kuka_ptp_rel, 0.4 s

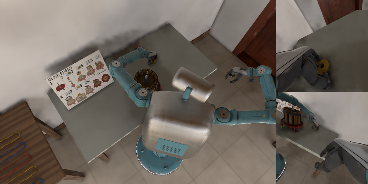R joints 113 81 -82 104 127 -77 -20, 460 -321 947, -26 22 -94, 64 77 1, 14, tips 15 26 124, 15 67 125, 6 44 74. L joints 95 56 -95 88 92 -36 9, 619 252 737, -10 -22 -97, -91 40 0, 28, tips 17 -17 107, 16 -77 108, 7 -43 75. Torso joints 146. Base. Camera -347 159 2107, 42 10 -90, 25 -97 1

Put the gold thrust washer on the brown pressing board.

R: PTP_REL {A1 0.04, A2 0.21, A3 0.05, A4 0.20, A5 0.04, A6 -0.01, A7 0.01}
R: GRIP(14.2)
L: PTP_REL {A1 1.20, A2 0.76, A3 0.54, A4 1.27, A5 -0.18, A6 -1.48, A7 0.87}
L: GRIP(11.5)
L: SET_thumb({thumb_x -0.1, thumb_y -6.1, thumb_z -1.0})
L: SET_index({index_x 1.0, index_y 7.1, index_z -2.8})
L: SET_middle({middle_x 0.0, middle_y -0.1, middle_z -5.6})
